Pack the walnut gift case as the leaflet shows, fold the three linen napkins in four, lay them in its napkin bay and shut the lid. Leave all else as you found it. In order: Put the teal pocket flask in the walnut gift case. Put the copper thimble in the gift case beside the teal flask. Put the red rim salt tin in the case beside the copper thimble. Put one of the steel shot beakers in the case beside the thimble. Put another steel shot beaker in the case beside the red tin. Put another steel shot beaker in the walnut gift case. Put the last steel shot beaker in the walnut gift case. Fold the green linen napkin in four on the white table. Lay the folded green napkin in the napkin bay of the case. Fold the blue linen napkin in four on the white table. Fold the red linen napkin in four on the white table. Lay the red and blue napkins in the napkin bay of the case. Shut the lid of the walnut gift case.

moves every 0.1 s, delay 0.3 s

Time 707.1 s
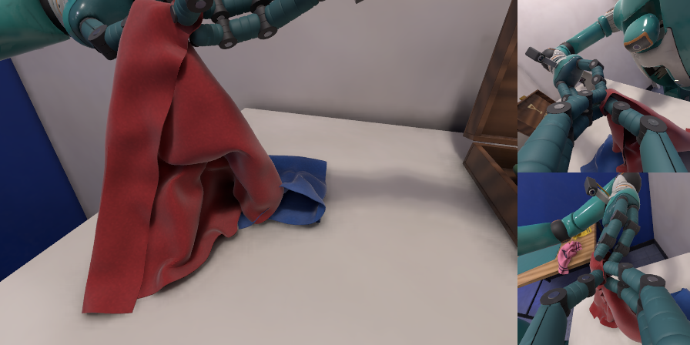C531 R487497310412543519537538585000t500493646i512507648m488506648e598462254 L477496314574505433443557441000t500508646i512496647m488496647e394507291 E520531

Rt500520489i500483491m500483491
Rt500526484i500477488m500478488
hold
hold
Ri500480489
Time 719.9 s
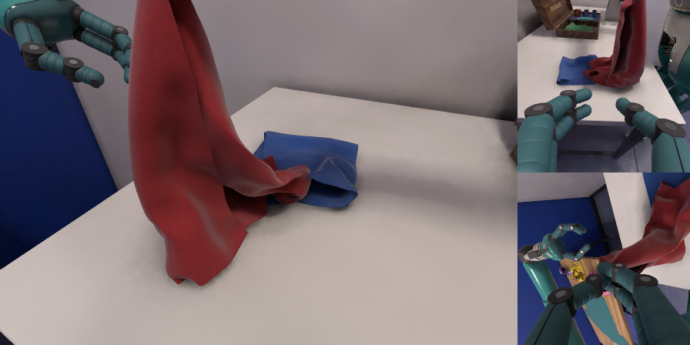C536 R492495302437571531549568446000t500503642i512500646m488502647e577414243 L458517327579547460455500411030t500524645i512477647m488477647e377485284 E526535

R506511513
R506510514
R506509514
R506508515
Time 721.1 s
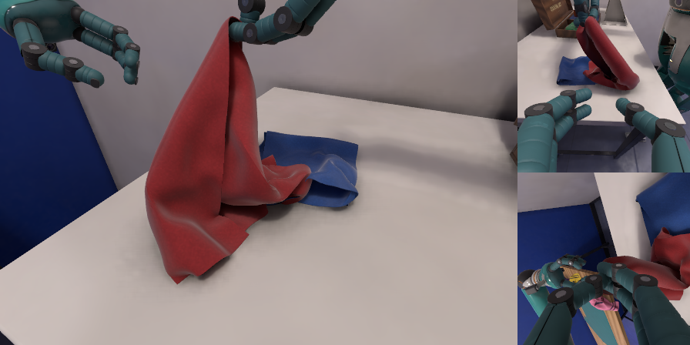C536 R501505321437571532549568446000t500503642i512500646m488502647e582433251 L458517327579547460455500411030t500524645i512477647m488477647e377485284 E526535

R507504516e502516506
R508504516e502516506
R508505516e500515505
R506502513
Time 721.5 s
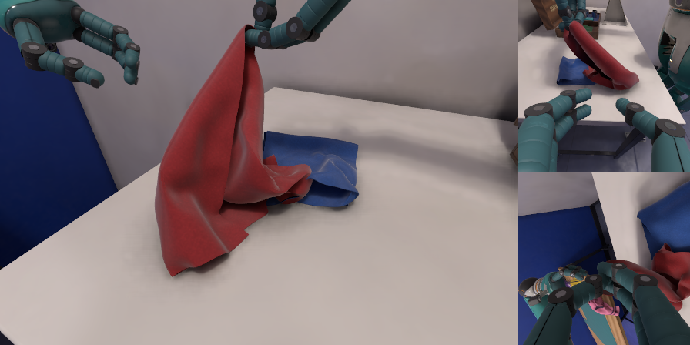C536 R504507328437571532550569447000t500502642i512500646m488502647e582439254 L458517327579547460455500411030t500524645i512477647m488477647e377485284 E526535

R504503508
R502502504
hold
hold
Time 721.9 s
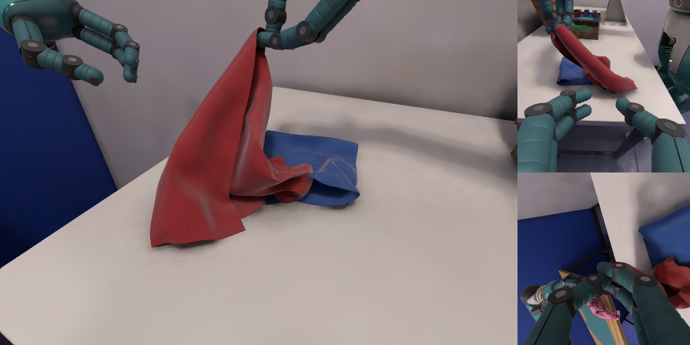C535 R505508334437570532549569446000t500502642i512500646m488502647e580444255 L457516328579547459454500411030t500524645i512477647m488477647e375485286 E526535

hold
hold
hold
hold
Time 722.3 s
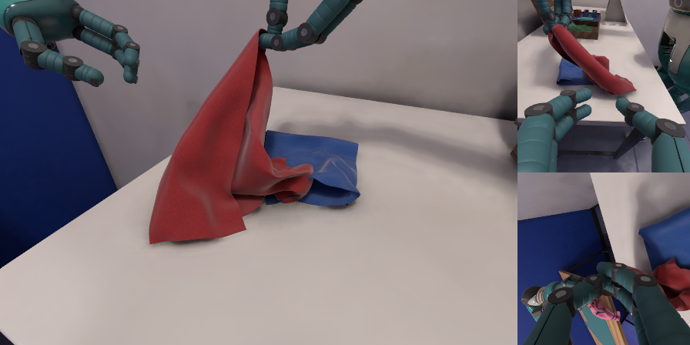C536 R507509334437570532549569447000t500502642i512500646m488503648e582444256 L458516327579547460455500411030t500524645i512477647m488477647e377485284 E526535

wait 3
L501500499501500501500t500506500i500494500m500494500
L502500498502501502500
L504501496504503504500
L506502494505505506500
L508502492506507507500
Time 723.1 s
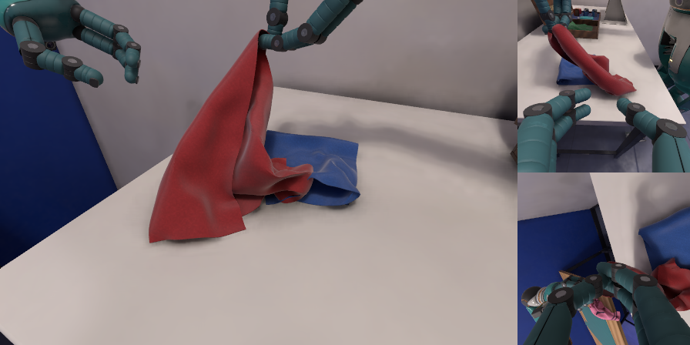C536 R507509334437570532549569447000t500503642i512500646m488503648e582444256 L459516327578548460455500411038t500528645i512473647m488473647e376485284 E526535

L508502492507507507500
L509502492507507508500
L509502491507507508500
L509502491507508508500
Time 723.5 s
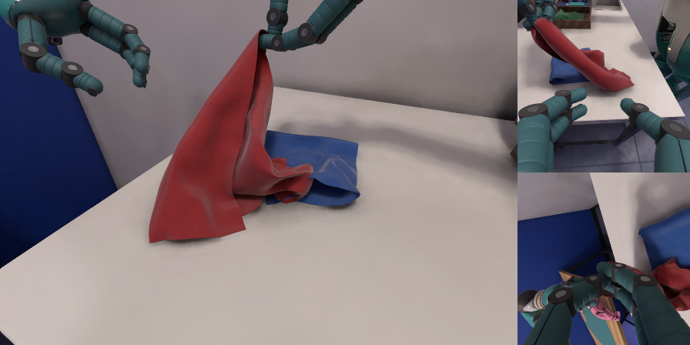C536 R507509334437570532549569447000t500503642i512500646m488503648e582444256 L461518324569559459447503415042t500530645i512471647m488471647e378482287 E526535

L508502491507507508500
L509502491507507508500
L509502491507507508500
L509502491507507508500
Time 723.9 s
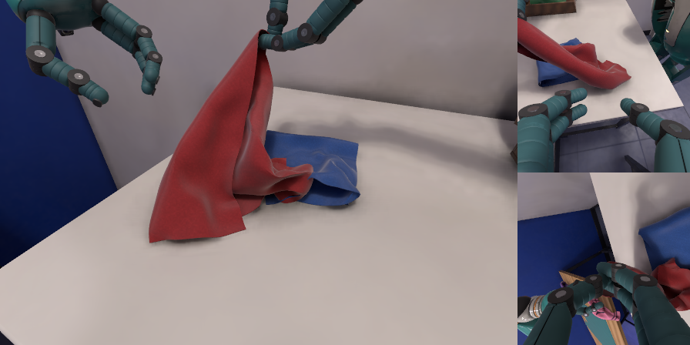C536 R507509334437570532549569447000t500503642i512500646m488503648e582444256 L465519320557571459437505422042t500530645i512471647m488471647e380480290 E526535

L509502491507507508500
L509502491507508508500
L509502491507508508500
L509503491507507508500
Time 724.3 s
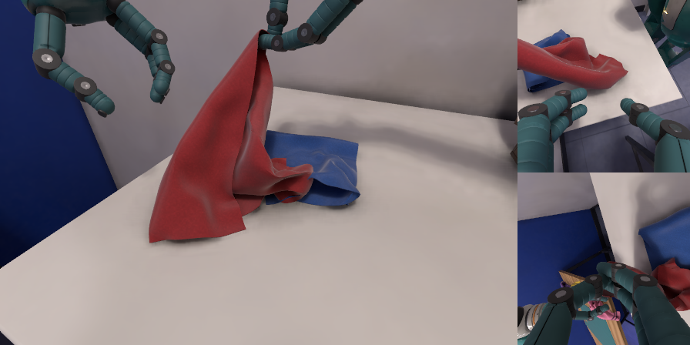C536 R507509334437570532549569447000t500503642i512500646m488503648e582444256 L469520316543582462429504430042t500530645i512471647m488471647e384479294 E526535

L509503491507507507500
L508502491507507507500
L508503491507507506500
L509504491508507505500
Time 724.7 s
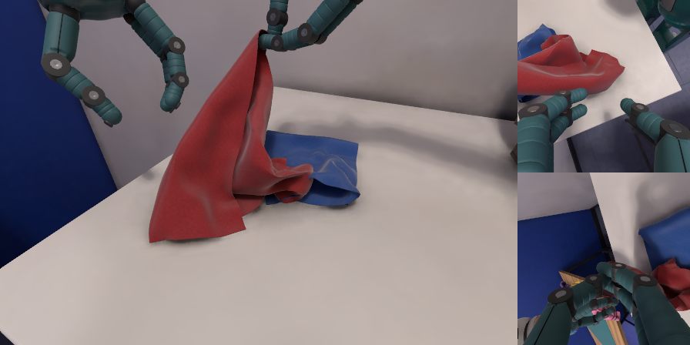C536 R507509334437570532549569447000t500503642i512500646m488503648e582444256 L472522312529590467421502439042t500530645i512471647m488471647e389479298 E526535

L508504491508507505500
L507504492507507504500
L507504493507507503500
L506505493507507502500
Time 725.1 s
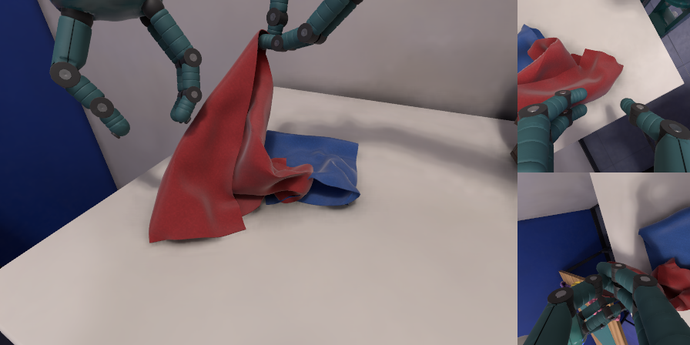C536 R507509334437570532549569447000t500503642i512500646m488503648e582444256 L476523308518595475415502447042t500530645i512471647m488471647e394480302 E526535

L506505493508507502500
L506505493507507502500
L507504493507506502500
L506505493507506502500
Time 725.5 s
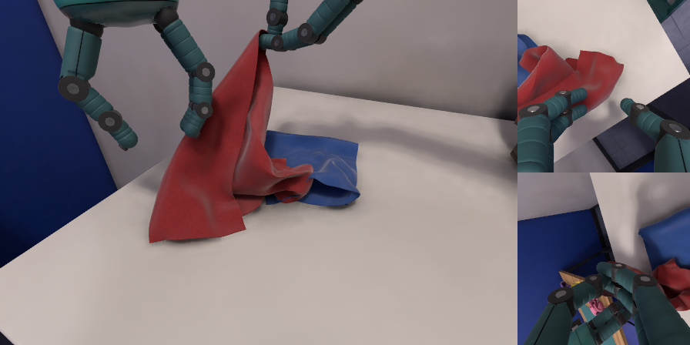C536 R507509334437570532549569447000t500503642i512500646m488503648e582444256 L478525305512598484410504457042t500530645i512471647m488471647e398481304 E526535

L506505493507507502500
L506505493507507502500
L507505493508507502500
L506505493508506502500
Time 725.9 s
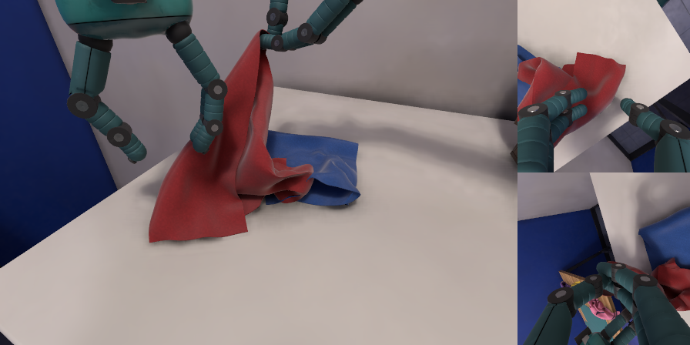C536 R507509334437570532549569447000t500503642i512500646m488503648e582444256 L481528303507600493406505466042t500530645i512471647m488471647e403482306 E526535

L506505493507506501500
L506505493507507502500
L506505492507507502500
L506505493507507502500
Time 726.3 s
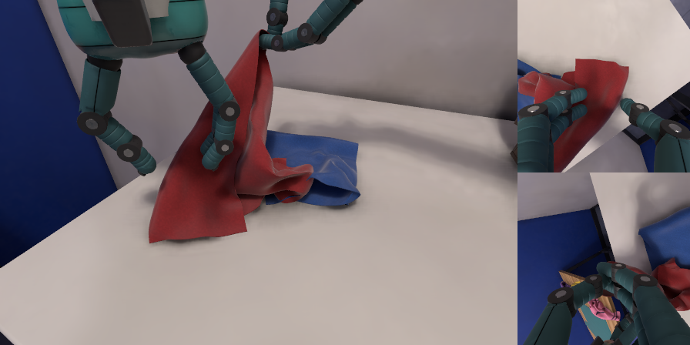C536 R507509334437570532549569447000t500503642i512500646m488503648e582444256 L483530300504600504403505476042t500530645i512471647m488471647e408484308 E526535

L506505493507507502500e515501505
L506505493507506502500e516498506
L505504493507505502500e515497505
R500500500 L504503495505504501500e511496504
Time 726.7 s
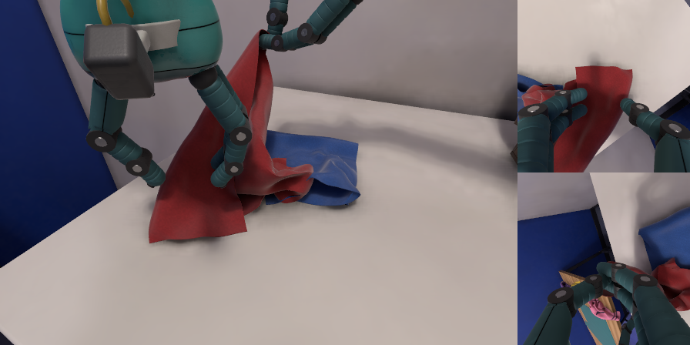C536 R507509334437570532549569447000t500503642i512500646m488503648e582444256 L486532297502599515401504487042t500530645i512471647m488471647e414486310 E526535

L503502497503503501500e507494503
hold
hold
hold
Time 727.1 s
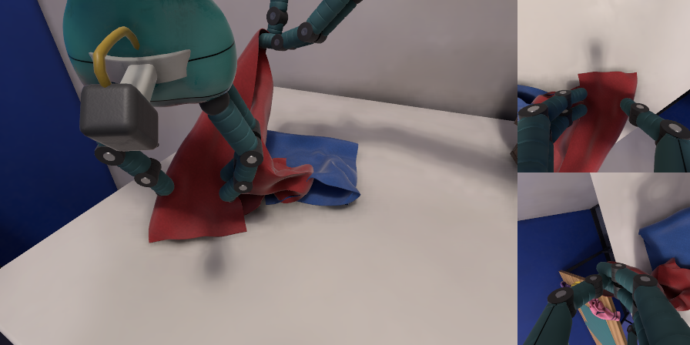C536 R507509334437570532549569446000t500503642i512500646m488503648e582444256 L488534295501597522400502494042t500530645i512471647m488471647e419484312 E526535

hold
L500502500
L501505500
L501508500
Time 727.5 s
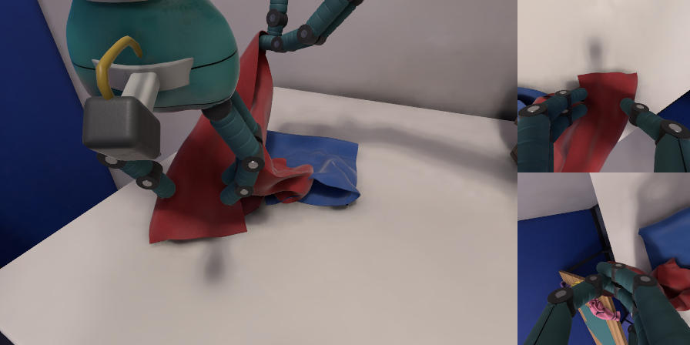C536 R507509334437570532549569447000t500503642i512500646m488503648e582444256 L488534295501597522400502494042t500530645i512471647m488471647e419484312 E526535

L501509500
L501510500
L501510500
L501509501
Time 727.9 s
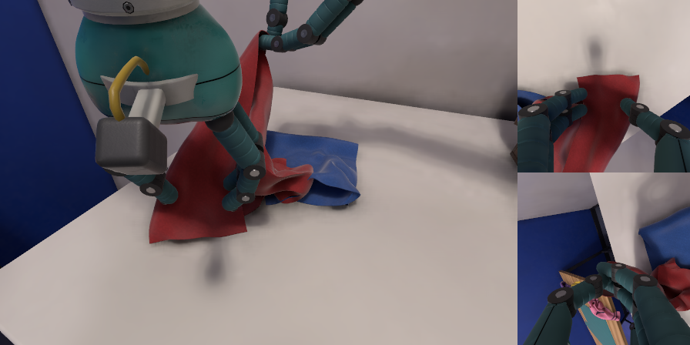C536 R507509334437570532549569447000t500503642i512500646m488503648e582444256 L488537295501597523400502494042t500530645i512471647m488471647e419486312 E526535

L501507500
L500506500
L500505500
L500505500
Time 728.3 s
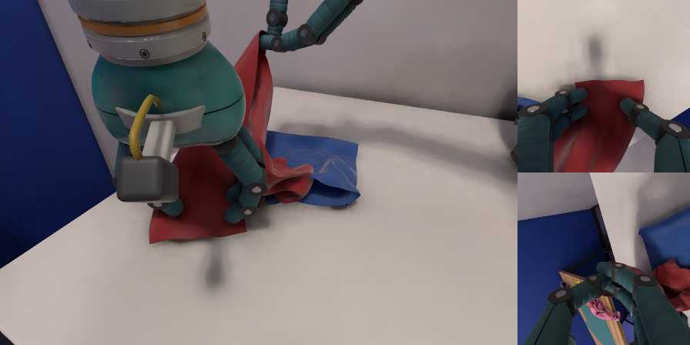C536 R507509334437570532549569447000t500503642i512500646m488503648e582444256 L489541295501597522400502494042t500530645i512471647m488471647e419488311 E526535

L500504500
hold
hold
hold
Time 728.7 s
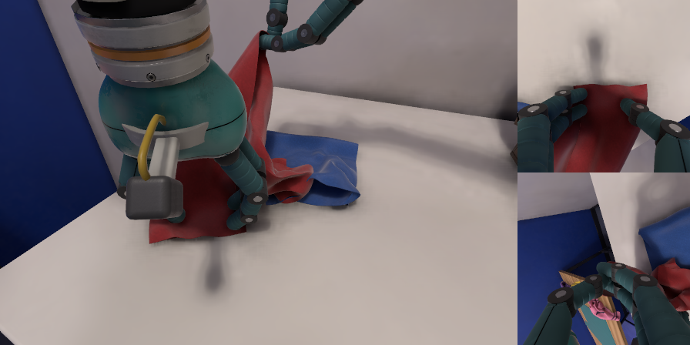C536 R507509334437570532549569447000t500503642i512500646m488503648e582444256 L489543295501597522400502494042t500530645i512471646m488471647e419489311 E526535

L498501500t500495500i500505500m500505500
L497501500
L496501500m500505500
L496501500500501500500t500496500i500505500m500505500
L496501500t500496500m500505500
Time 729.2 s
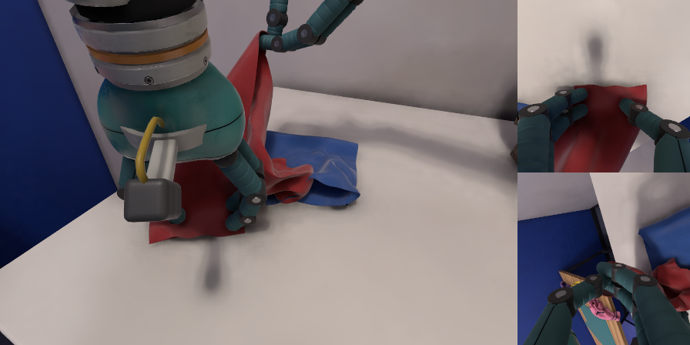C536 R507509334437570532549569447000t500503642i512500646m488503648e582444256 L488543295501597522400502494035t500526645i512474646m488474647e418489311 E526535

L497501500500500500500t500496500i500504500m500505500
L497501500t500496500i500504500m500505500
L496501500500500500500t500496500i500504500m500505500
L496501500t500496500i500504500m500505500
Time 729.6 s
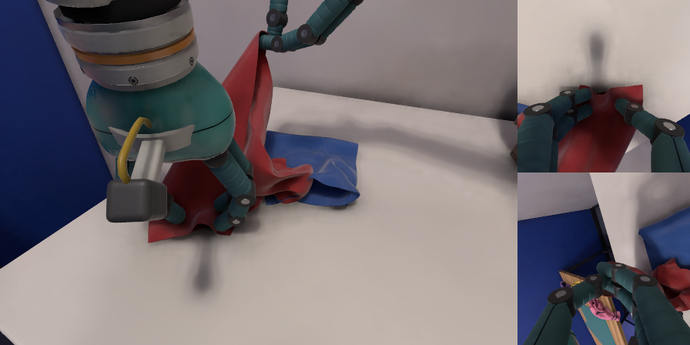C536 R507509334437570532549569447000t500503642i512500646m488503648e582444256 L487543295502597522400503494026t500522645i512477646m488480647e416489310 E526535

L496501500t500496500i500504500m500505500
L496501499t500496500i500504500m500505500
L496501499500500500500t500496501i500504501m500505500
L496501500t500496501i500504501m500505500
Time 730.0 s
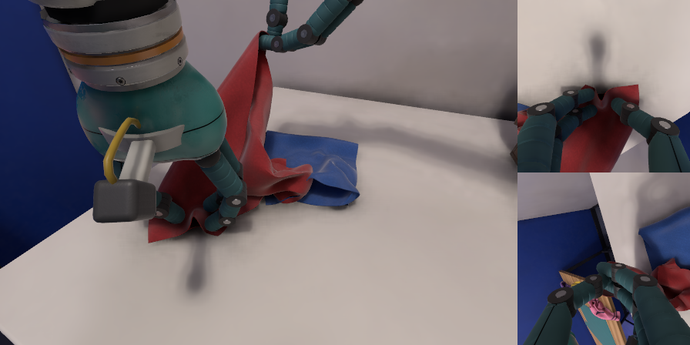C536 R507509334437570532549569447000t500503642i512500646m488503648e582444256 L485543295502597523400503494016t500517645i512481646m488486647e414488310 E526535

L496501500t500495500i500504501m500505500
L496501500t500494500i500505500m500506500
L496501500t500494500i500505500m500506500
Lt500494500i500506500m500506500
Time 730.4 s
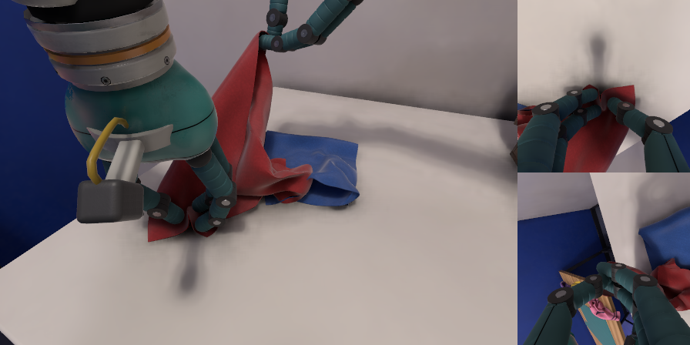C536 R507509334437570532549569447000t500503642i512500646m488503648e582444256 L484543295502597523400504494007t500512646i512485647m488491647e413488309 E526535

Lt500494500i500505500m500506500
Lt500494499i500505500
Lt500497498i500506499m500504498
Li500507499
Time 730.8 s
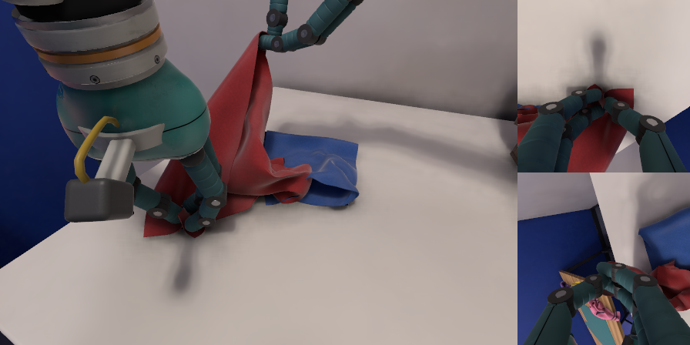C536 R507509334437570532549569447000t500503642i512500646m488503648e582444256 L483542295502597523400504494000t500507647i512490647m488495649e412487309 E526535

Lt500497498i500507499
Li500507499
hold
Lt500491496i500506497m500507497
Lt500482491i500513494m500514493
L499502500500501500500t500474485i500519490m500521489
R500499499 L499498500t500474484i500520489m500522488
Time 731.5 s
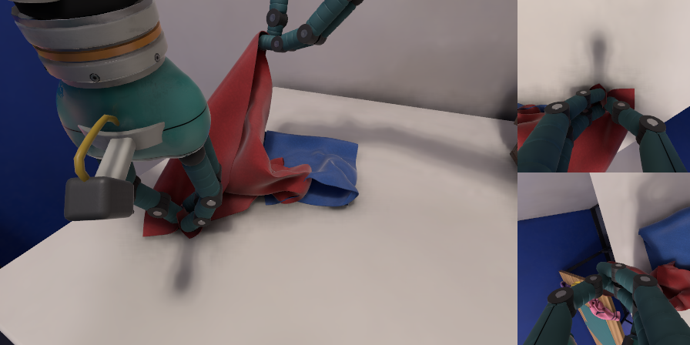C536 R507509334437570532549569447000t500503642i512500646m488503648e582444256 L483542295502597523400504494000t500508647i512494647m488495648e412487309 E526535

R501498497 L499494499499501500500i500519490
R503497496 L500490500499501500500t500479488i500515492m500518491
R503496494 L500488501499503500500t500485492i500511495m500513494
R503496493 L499486502499504501500t500488494i500508496m500511495
R504495492 L497485503499506501500
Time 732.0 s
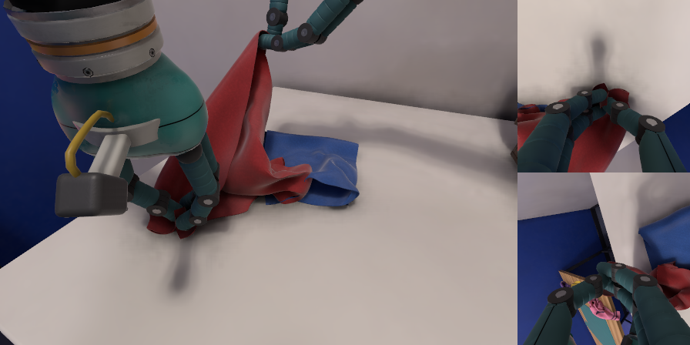C536 R507508333437570532549569447000t500503642i512500646m488503648e583443255 L483541295503598522400504496000t500506646i512496646m488496647e411485309 E526535

R505494492 L497485505498508501500t500487494
R504493492 L496487505498509501500
R504493493 L496488505498510501500
R505494492 L496488505498510501500
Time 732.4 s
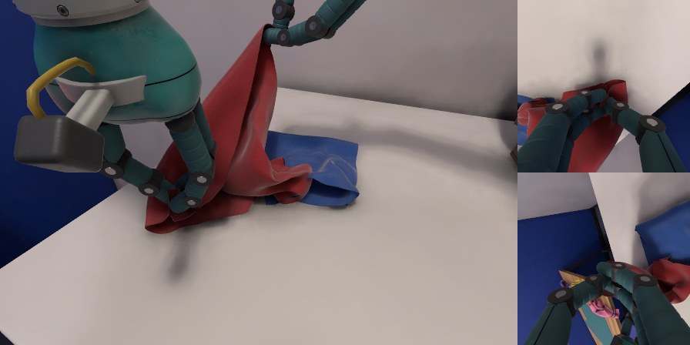C536 R509506330437570532549569447000t500503642i512500646m488503648e585440253 L482535296503598520400503503000t500507646i512495646m488496647e409480310 E526535

R505494492 L496488506498510501500
R505494492 L497488506498510501500
R505493493 L497488505498510501500
R504493492 L496488505499510501500
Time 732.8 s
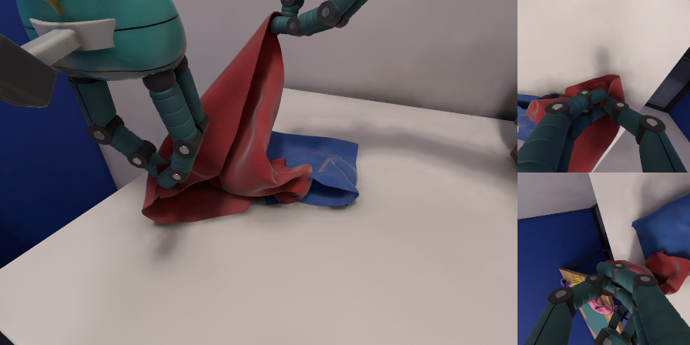C536 R511503327437570532549569447000t500503642i512500646m488503648e588438250 L480529298505598517402502518000t500507646i512495646m488496647e405474309 E526535

R504494492 L496488506499510501500
R505494492 L496488506498510501500
R505494493 L497488505498510501500
R505494493 L496489505498509502500
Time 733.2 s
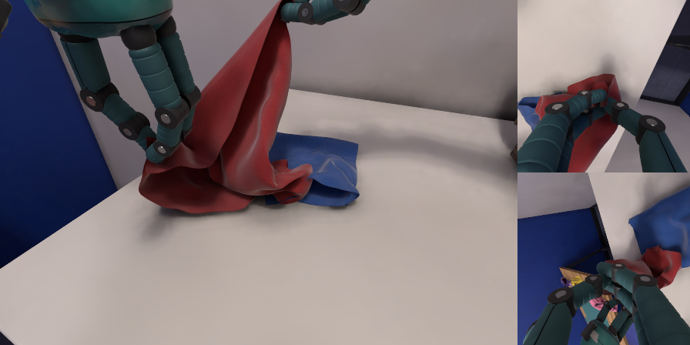C536 R513500323437570532549569447000t500503642i512500646m488503648e591435247 L478524300505599514405501532000t500507646i512495646m488496647e402470307 E526535

R504494493 L497489505499509501500
R504495494 L497490505499508501500
R503496496 L498494503499505501500
R501498497 L499497501499503501500
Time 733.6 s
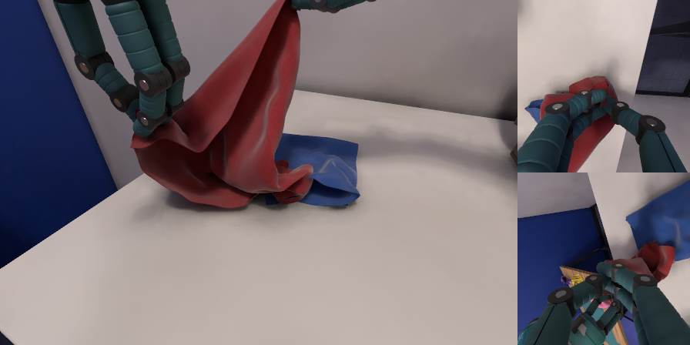C536 R515498320437570532549569447000t500503642i512500646m488503648e593432244 L477519302505599510411500546000t500507646i512495646m488496647e399466306 E526535

L499498501
hold
L500500500
hold
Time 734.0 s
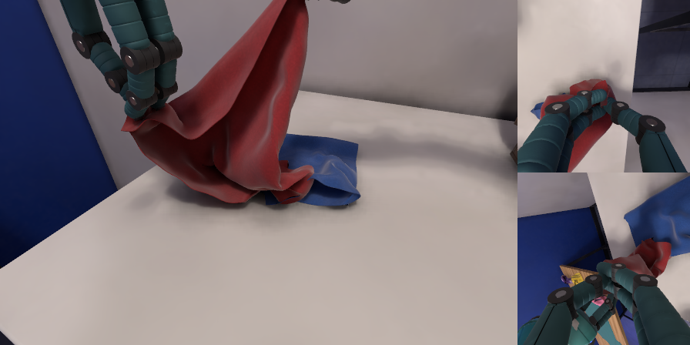C536 R516496318437570532549569447000t500503642i512500646m488503648e594432243 L476516304505599509415500552000t500507646i512495646m488496647e399465306 E526535

hold
R500499499 L500499501500502500500
R501499498 L499497502500504500500
R502497497 L498495504500506500500
R502496496 L498493505501508500500
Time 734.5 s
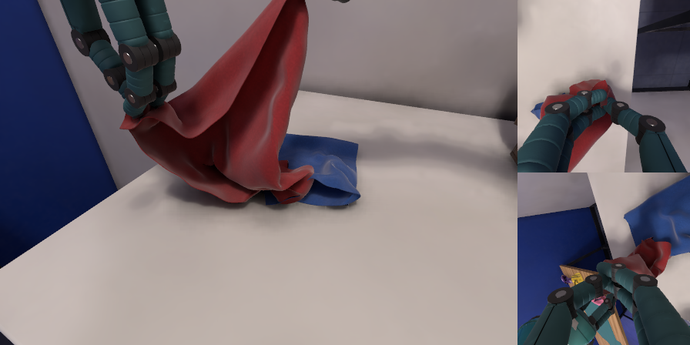C536 R516496318437570532549569447000t500503642i512500646m488503648e594431243 L476516304505599509415500553000t500507646i512495646m488496647e399465306 E526535

R502495495 L497492506501510501500
R502495494 L497491506500511501500
R502495494 L497491507500511501500
R502495494 L497491507501511501500
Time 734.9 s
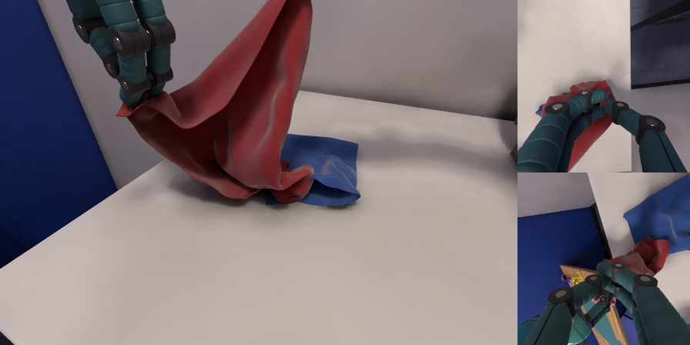C536 R517494317437570532549569447000t500502642i512500646m488503648e595430241 L475513306506599509422499562000t500507646i512495646m488496647e398463305 E526535

R502495494 L497491507501512501500
R502495494 L497491506500512501500
R502495494 L497491507500511501500
R502495494 L497491507500511500500
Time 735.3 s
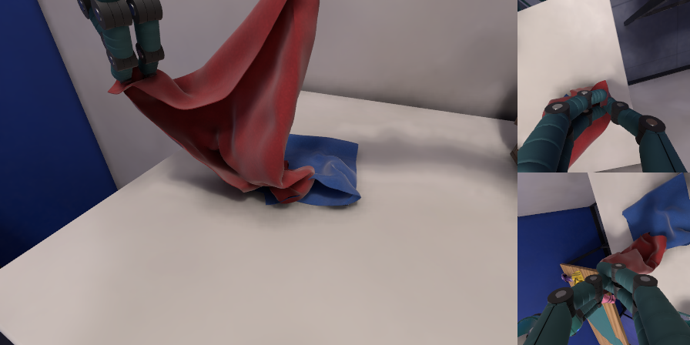C536 R518492314437570532549569447000t500502642i512500646m488503648e597428238 L474509309506599509434497575000t500507646i512495646m488496647e396461304 E526535

R502495494 L497491507500511500500
R502495495 L497491507501511501500
R502495495 L497491506501511501500
R502494494 L497491506501511501500
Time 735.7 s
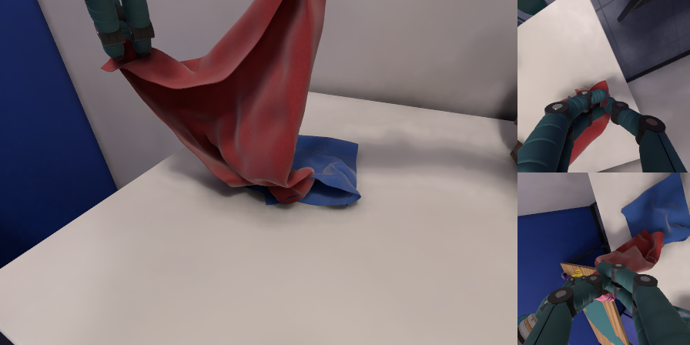C536 R518490311437570532549569447000t500502642i512500646m488503648e598426236 L472505312507599508447497585000t500507646i512496646m488496647e395459303 E526535

R502494494 L497491507500511501500
R502495494499500500500 L497491507500511501500
R502495494499501500500 L497491507501511500500
R502495495e500492494 L498491507501510500500
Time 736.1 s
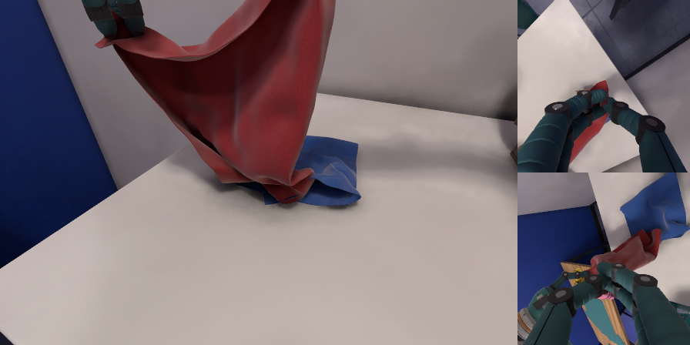C536 R519488309437570532549569447000t500502642i512500646m488503648e599425234 L471501314506599508462495593000t500507646i512496646m488496647e394458303 E526535

R502495495499501500500 L498491507501510500500
R502495494 L498492508500510500500
R502494494499501501500 L497491508501509500500
R502495495499501501500 L498492507501509500500
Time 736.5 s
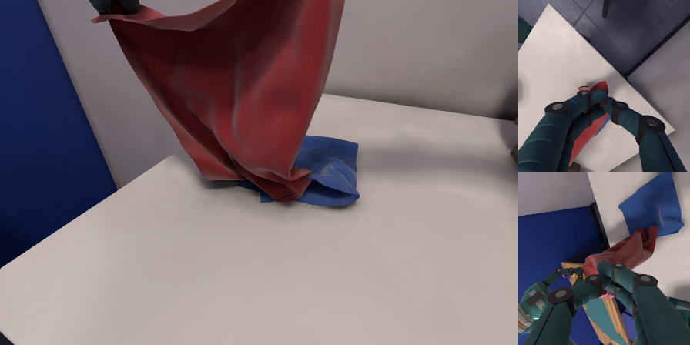C536 R520485306437571532549568445000t500503642i512500646m488503648e599422231 L470497317507599508477494597000t500507646i512496646m488496647e394457302 E526535

R502495495499501501500 L498492507501510500500e500495499
R502494495499501500500 L498491508500510500500e500495499
R502495495499501500500 L497491508500509501500
R502494494499501501500 L497492507501509500500
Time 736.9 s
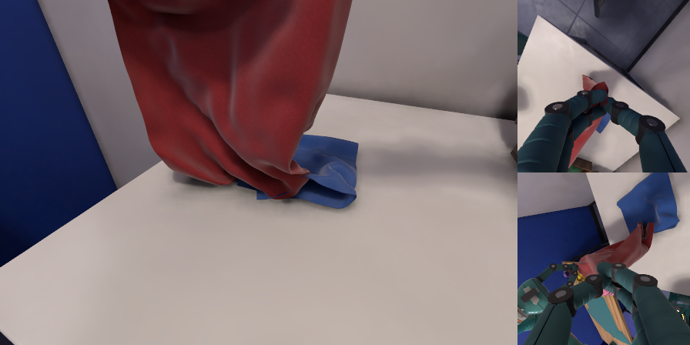C536 R521483304437570532547568443000t500503642i512500646m488503648e601421228 L469493321509599508492493599000t500507646i512496646m488496647e393455302 E526535

R502496494498501501500 L498493507501510500500
R502495495 L498491507501510500500
R502495495499501500500 L498491507501509500500
R502496495 L498493506500508500500
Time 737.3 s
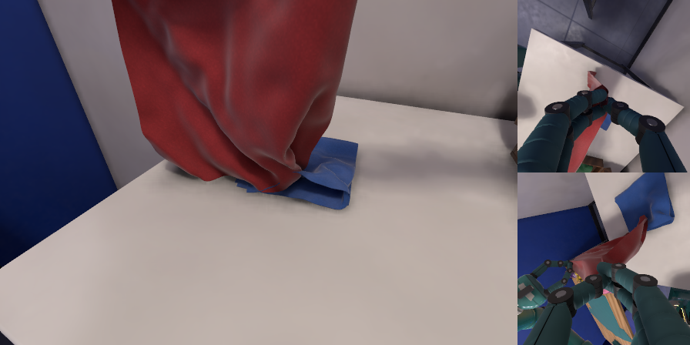C536 R522481302436570532545567442000t500503642i512500646m488503648e602419226 L468490324509599507506492600000t500506646i512496646m488496647e393454301 E526535

R501497497499501500500 L499495505500505500500
R501498499 L499498503501503500500
hold
hold
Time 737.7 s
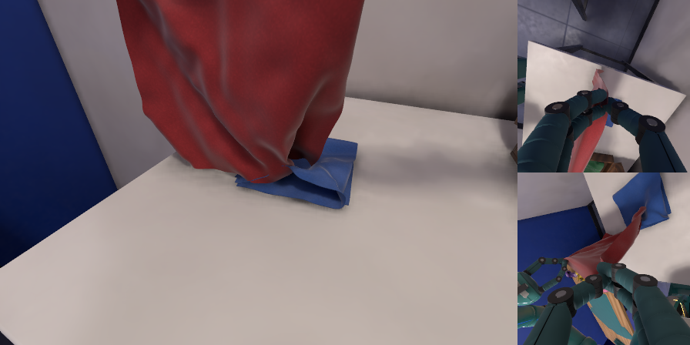C536 R522479300437571532545566440000t500503642i512500646m488503648e602418224 L467487326510599506517492598000t500506646i512495646m488496647e394454302 E526535

L500500500
hold
hold
hold
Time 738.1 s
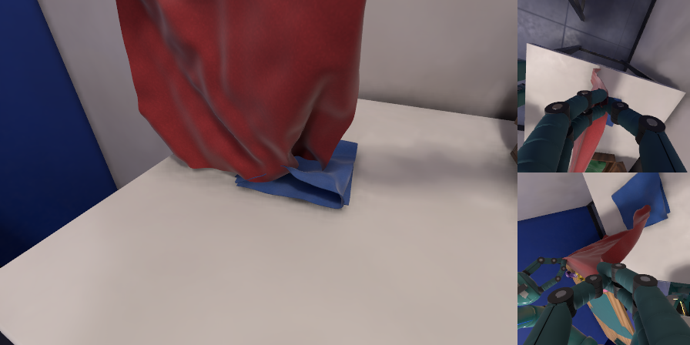C536 R523479300437571531545566440000t500503642i512500646m488503648e602418224 L467487327511599507519491598000t500506646i512495646m488496647e394454302 E526535

hold
hold
hold
hold
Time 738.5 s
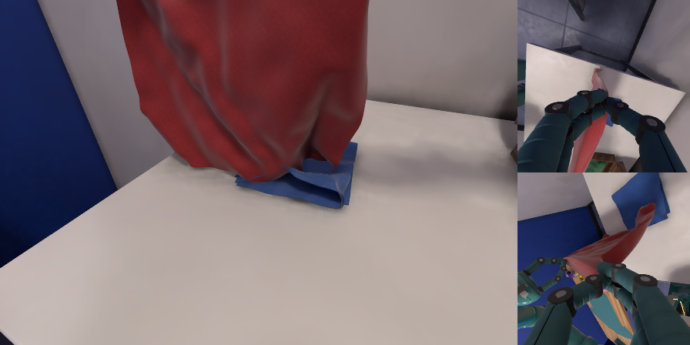C536 R523479300437571531545566440000t500503642i512500646m488503648e602418224 L467487327510599507519491598000t500506646i512495646m488496647e394454302 E526535

hold
R499499497 L498499498
R498499495 L497499495
R497499494 L495499492
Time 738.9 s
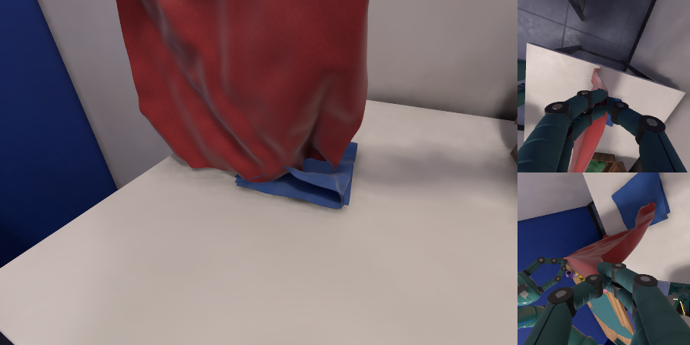C536 R523479300437571531545566440000t500503642i512500646m488503648e602418224 L467487327510599507519491598000t500506646i512495646m488496647e394454302 E526535

R497500494 L494499490
R497499493 L495498490
R496500493 L495499490
R496501494500500501500 L495501492
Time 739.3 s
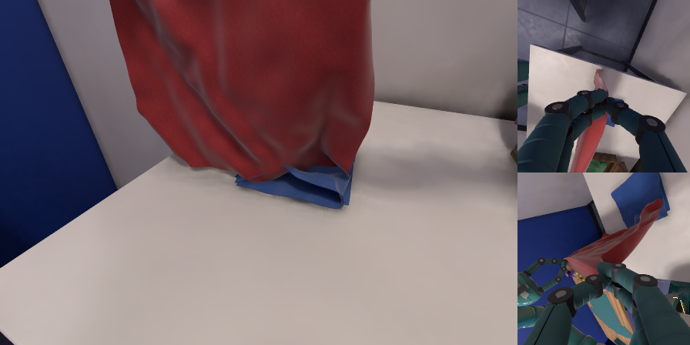C536 R521478298437571532545566440000t500503642i512500646m488503648e602417223 L465486324510599507519491598000t500506646i512495646m488496647e391453300 E526535

R497503496 L495503494
R499505499 L498506499
R501507503 L501508504
R503507506 L503508508
